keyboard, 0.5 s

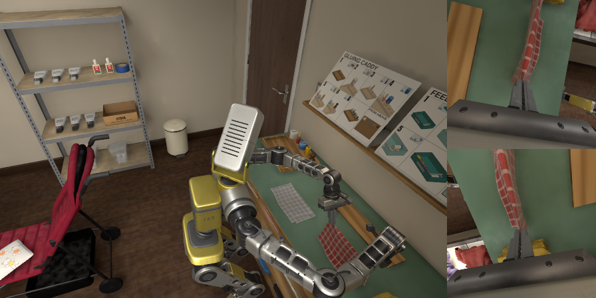R 558 966 540, -3 100 9, 95 0 31, 2. L 491 963 747, 12 92 -36, -95 1 -31, 2. Base. Camera 1093, 0 60 80, 100 0 0

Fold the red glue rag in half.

R> a45 r52 w79 e4 x2 L> a29 r51 w80 i4 e4 j1 x1
